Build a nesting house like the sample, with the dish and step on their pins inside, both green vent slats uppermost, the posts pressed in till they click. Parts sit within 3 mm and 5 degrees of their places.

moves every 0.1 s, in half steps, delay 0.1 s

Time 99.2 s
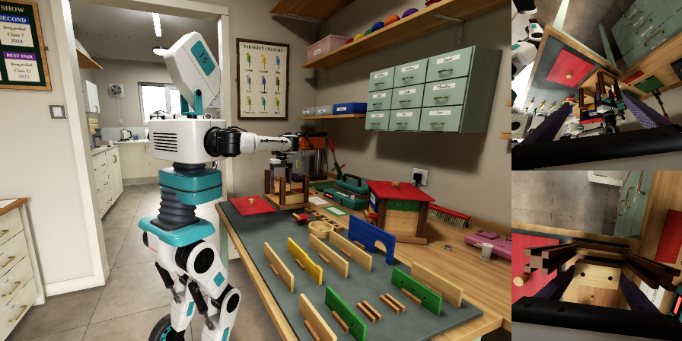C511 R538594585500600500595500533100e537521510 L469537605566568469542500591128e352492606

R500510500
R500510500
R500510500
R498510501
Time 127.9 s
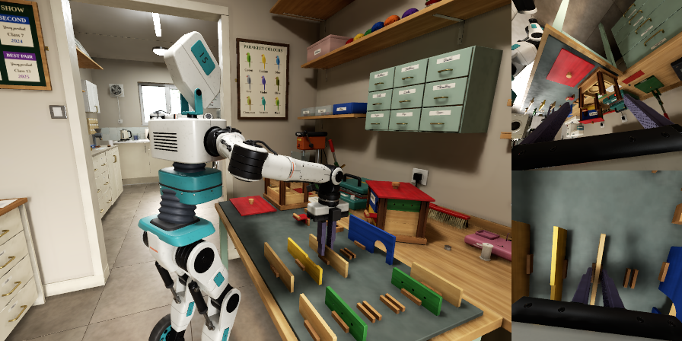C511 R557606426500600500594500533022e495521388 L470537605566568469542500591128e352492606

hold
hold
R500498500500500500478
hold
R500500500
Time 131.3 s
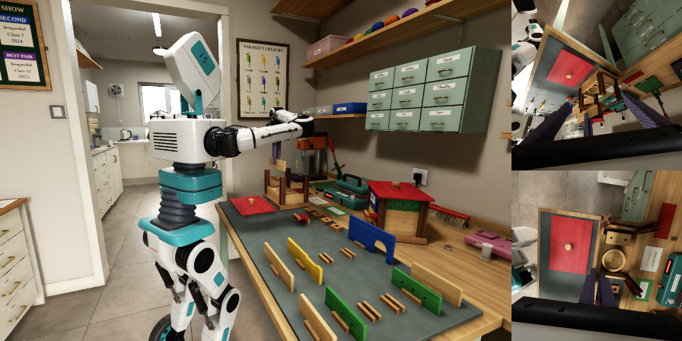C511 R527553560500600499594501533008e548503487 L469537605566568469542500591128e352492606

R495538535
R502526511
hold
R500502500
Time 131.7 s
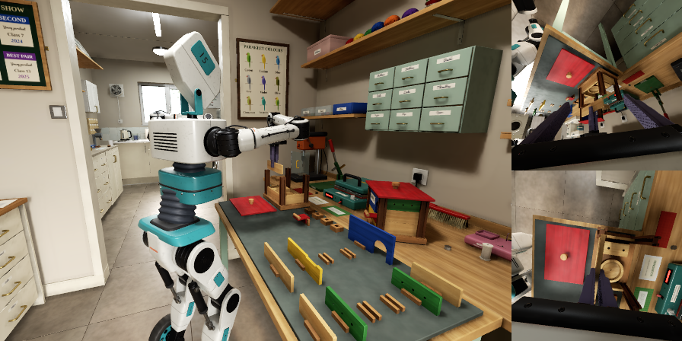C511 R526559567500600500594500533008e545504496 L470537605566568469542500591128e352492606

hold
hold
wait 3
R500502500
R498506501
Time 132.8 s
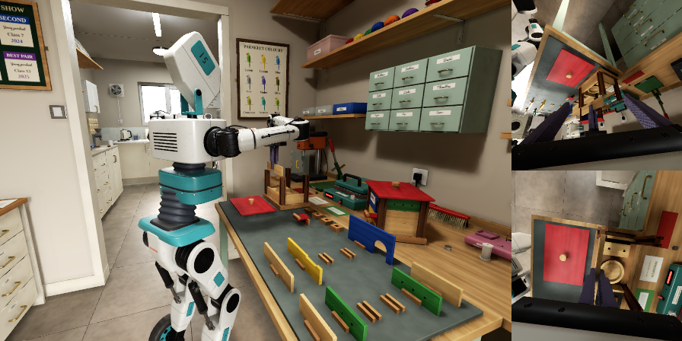C511 R525561567500600500594500533008e545506495 L469537605566568469542500591128e352492606

R500512500
R500512500
R500510500
R500506500
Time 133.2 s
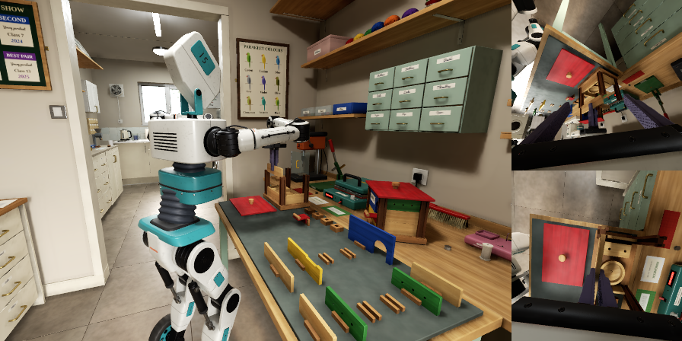C511 R525564567500600500594500533008e546507495 L469537605566568469542500591128e352492606

hold
hold
R500500500
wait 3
R500540500
R500580500
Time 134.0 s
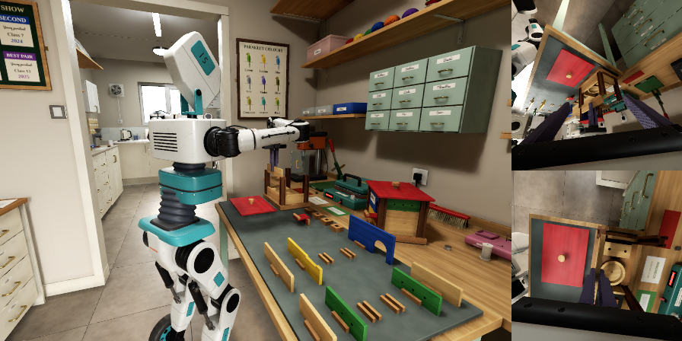C511 R525565567500600500594500533008e546507495 L469537605566568469542500591128e352492606

R502598499
R500590500
R500562500
R500532500
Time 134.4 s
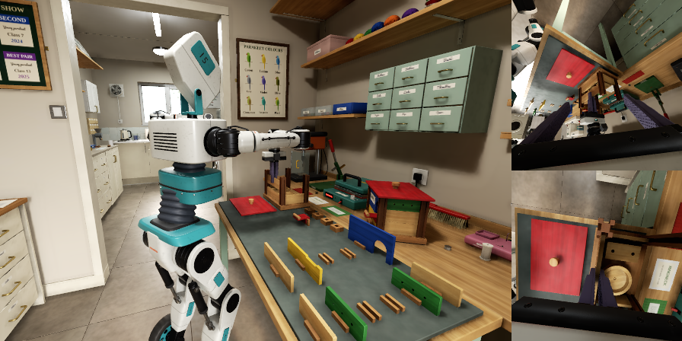C511 R525583567500600500594500533008e546516495 L469537605566568469542500591128e352492606

R500512500
hold
hold
R500500500
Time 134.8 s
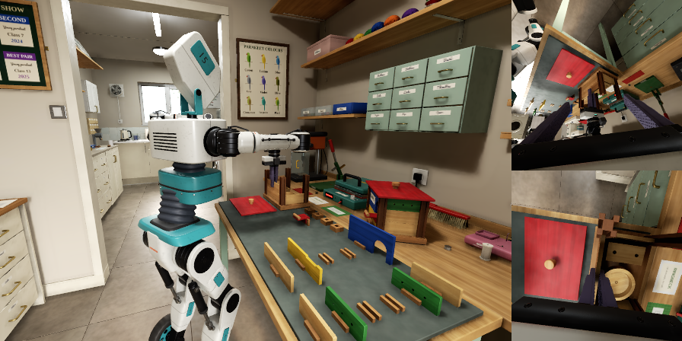C511 R525587567500600500594500533008e546518495 L469537605566568469542500591128e352492606

hold
hold
hold
R500500500500500500514
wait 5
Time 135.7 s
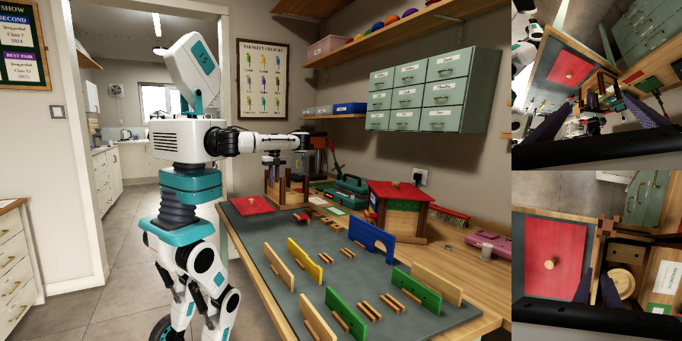C511 R525587567500600500594500533022e546518495 L469537605566568469542500591128e352492606

hold
R500484500
R501462497
R508430486
R517404467
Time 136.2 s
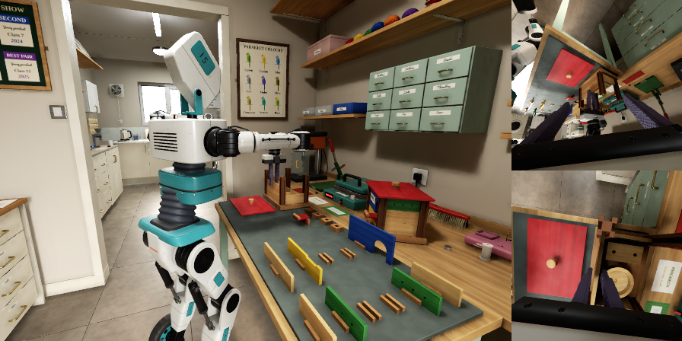C511 R526583567500600500594500533022e547516495 L469537605566568469542500591128e352492606

R533408434497500499500
R549430406495500499500
R559456388492500498500
R562478380492500498500
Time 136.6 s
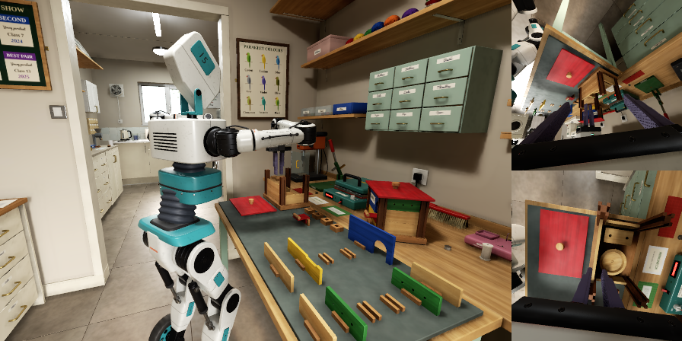C511 R533565554501600499594499533022e550509482 L469537605566568469542500591128e352492606

R562494377493500500500
R564506376493500500500
R564514376492500498500
R562518377492500498500
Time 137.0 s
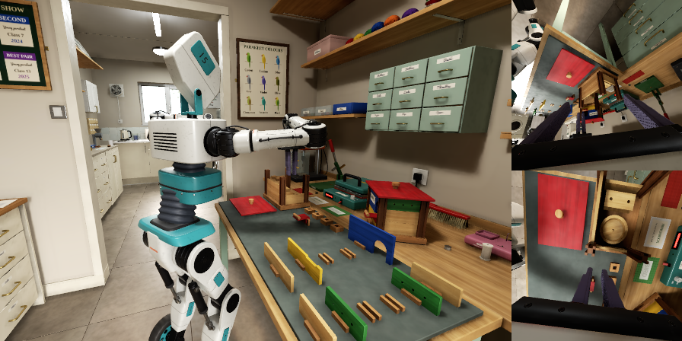C511 R546562528502600495594500533022e553510458 L469537605566568469542500591128e352492606

R563520379492500498500
R563520379492502498500
R563520379492502498500
R563518379494500497500
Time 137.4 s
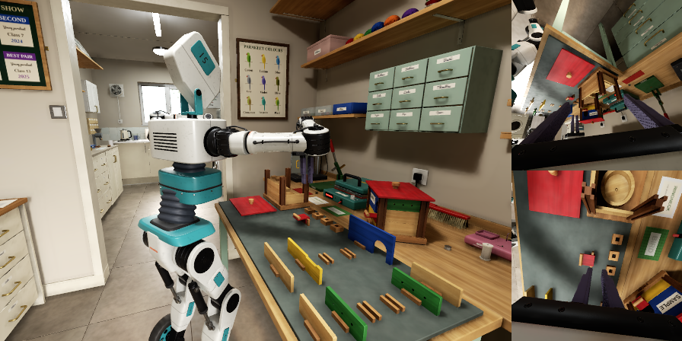C511 R560566501504599490594500533022e547513435 L469537605566568469542500591128e352492606

R562518380494500497500
R562518380492500498500
R563518379
R563518379494500497500e460508452 Le500500500
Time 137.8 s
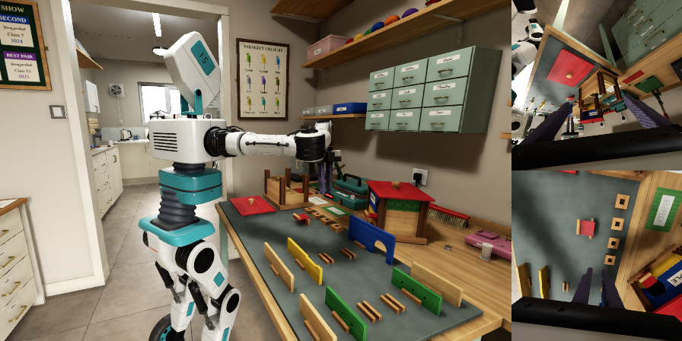C511 R574571475505599486594500533022e538515418 L469537605566568469542500591128e352492606

R563516379494500497500e466510462
R563518382494500497500
R563518382494500497500
R564518381494500497500
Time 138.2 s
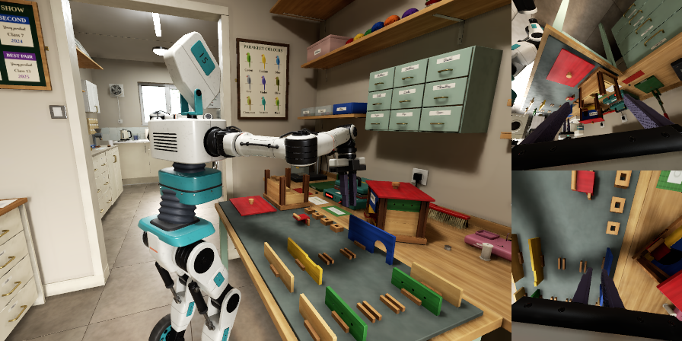C511 R588575448506598482594500533022e530516408 L469537605566568469542500591128e352492606

R564518381494500497500
R564518381492500495500e501502497
R564520381492500495500e508502505
R563526382494500497500e518500515
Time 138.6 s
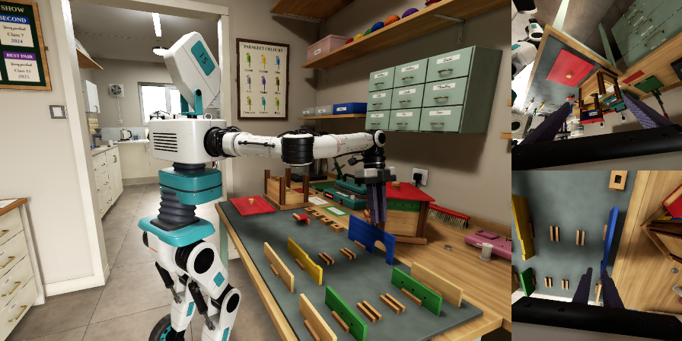C511 R601579422507597478595501533022e528516406 L469537605566568469542500591128e352493606

R561540390494498497500e527498526
R558556398494498497500e537502539
R549558418495500496500
R539554440495500496500
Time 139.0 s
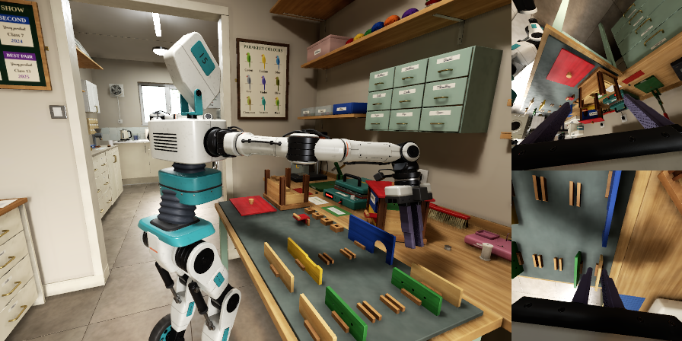C511 R614587397508596474594501533022e534516412 L469537605566568469542500591128e352492606

R524534465
R513514490
hold
R504500502499500498500
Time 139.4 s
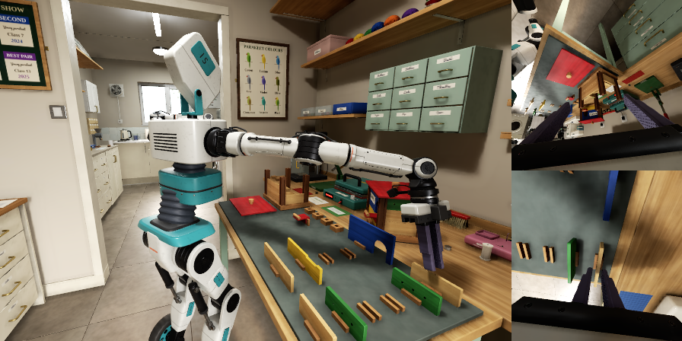C511 R619595388509596473594501533022e540518420 L469537605566568469542500591128e352493606

hold
hold
hold
R500538500
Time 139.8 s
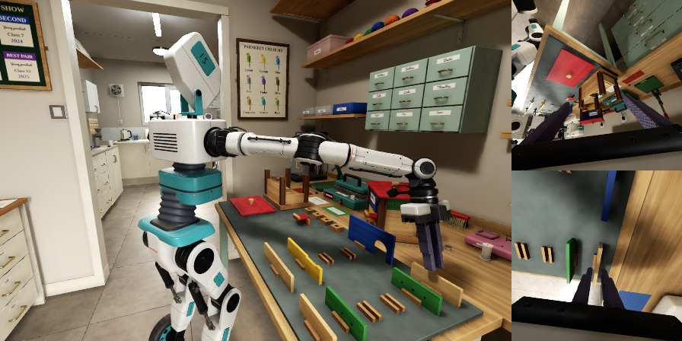C511 R619595388509596472594500533022e540518420 L469537605566568469542500591128e352493606

R502570499
R503558501
R503526501
R500506500
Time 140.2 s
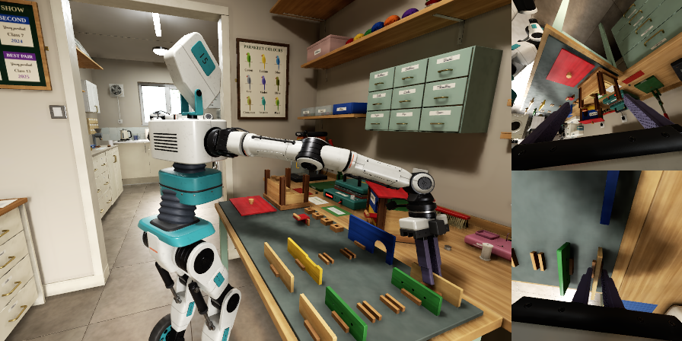C511 R620606388509596472594500533022e542521425 L470537605566568469542500591128e352493606

hold
hold
R500500500500500500478
hold
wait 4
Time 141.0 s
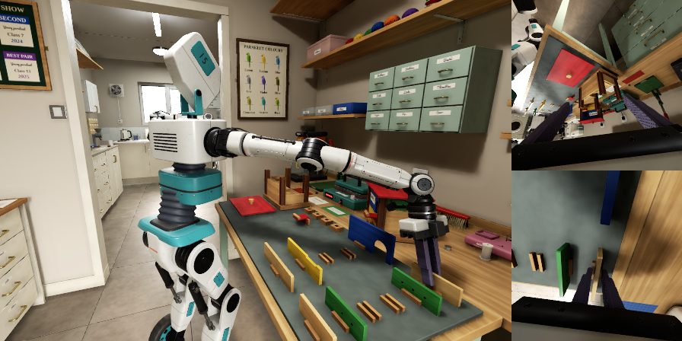C511 R619606388509596472594500533022e543522426 L469537605566568469542500591128e352493606

hold
hold
R501496502
R500480500
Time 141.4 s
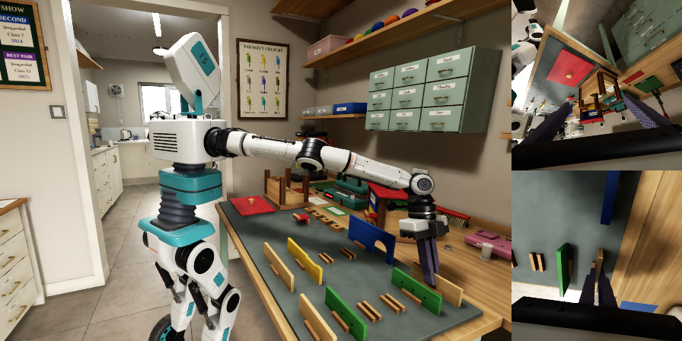C511 R619606388509596472594500533008e543522426 L469537605566568469542500591128e352493606

R499456503
R494422513502498499500
R489396525500494500500
R480390549500488500500
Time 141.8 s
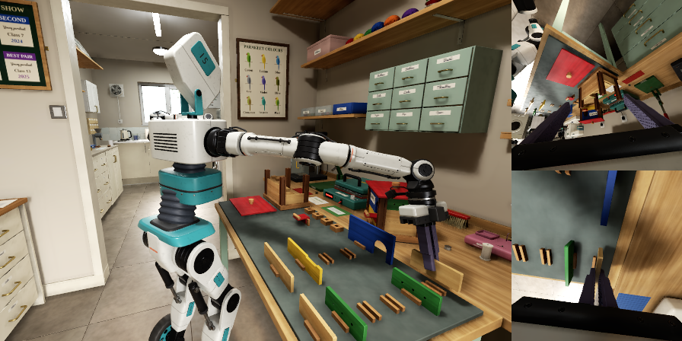C511 R619593390510596473594500534008e539518420 L470537605566568469542500591128e352493606

R470396571500484500500
R465402583498482501500
R461412591499480503500
R457438604499478503500
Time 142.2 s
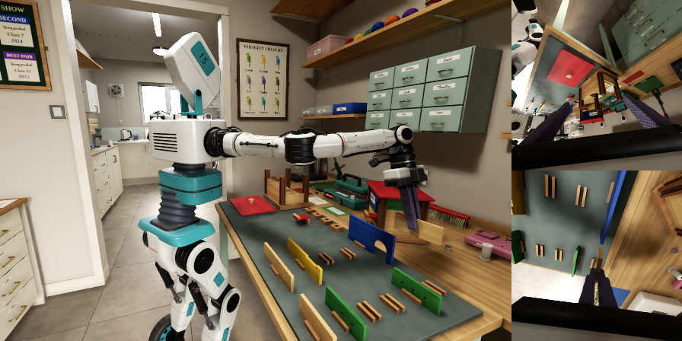C511 R613571406515595474589499546008e530516409 L469537605566568469542500591128e352493606

R452466616501476502500
R448480621501474502500e501504497
R448484624500472504500e509506507
R447486627500472504500e516502516
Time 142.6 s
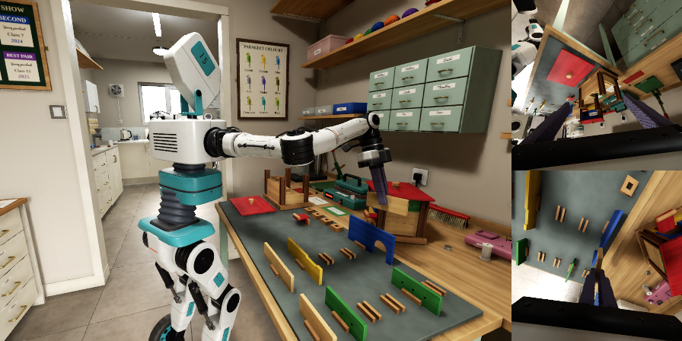C511 R602562430520595476579499561008e528515406 L469537605566568469542500591128e352493606

R447486627502474503500e523498523
R447486627502474503500
R449484625502472503500
R449486625499472503500
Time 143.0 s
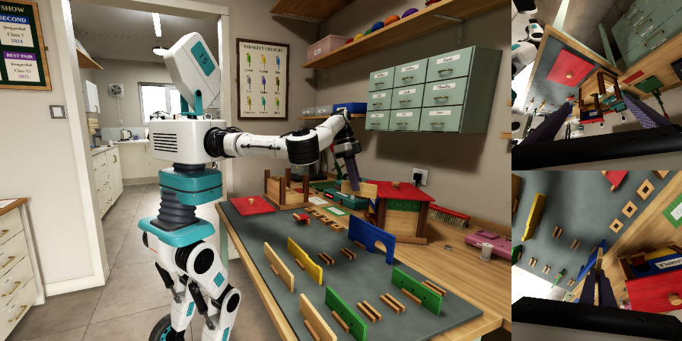C511 R591558457524595481565499576008e532515411 L469537605566568469542500591128e352493606

R446486625499472503500
R448484624501472502500
R449484623501474502500
R449484623501474502500e542486582
